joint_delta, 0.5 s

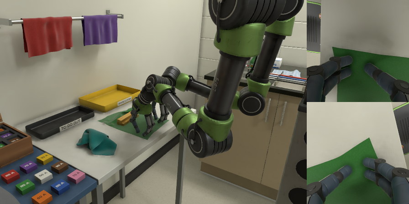R joints -17 1 106 -22 -73 -145, 517 -133 17, 0 0 -100, -95 31 0, 20, tips 0 -19 145, 12 17 146, -12 18 146. L joints -30 4 102 -23 -73 -145, 504 20 17, 0 0 -100, 100 7 0, 20, tips 0 20 146, 12 -18 146, -12 -18 147. Torso joints 660. Base. Camera -88 822 549, 52 -77 -37, -83 -56 2

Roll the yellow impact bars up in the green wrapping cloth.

R464474529469474552502t500500500i500502501m500501501 L517467536533517445501t500499500i500500500m500498500 B500500500
